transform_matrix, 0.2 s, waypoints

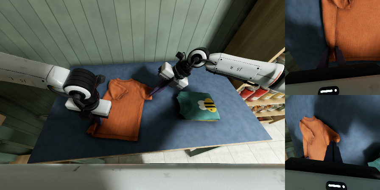R 480 -51 31, 4 55 -83, -17 -82 -55, 2. L 329 202 21, 2 20 -98, -11 -97 -20, 24. Base. Head 0 54. Camera 143 0 480, 58 0 -81, 0 -100 0
right matrix: 0.985 -0.168 0.037 0.480 -0.160 -0.817 0.554 -0.051 -0.063 -0.552 -0.832 0.031; gripper: 0.002
left matrix: 0.993 -0.115 0.025 0.329 -0.118 -0.973 0.200 0.202 0.001 -0.202 -0.979 0.021; gripper: 0.024
base: 0.000 0.000 0.000
head: -0.002 0.950

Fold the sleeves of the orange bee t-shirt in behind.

right matrix: 0.985 -0.168 0.037 0.480 -0.160 -0.816 0.555 -0.051 -0.063 -0.553 -0.831 0.031; gripper: 0.000
left matrix: 0.993 -0.115 0.025 0.329 -0.118 -0.967 0.226 0.199 -0.002 -0.227 -0.974 0.021; gripper: 0.021
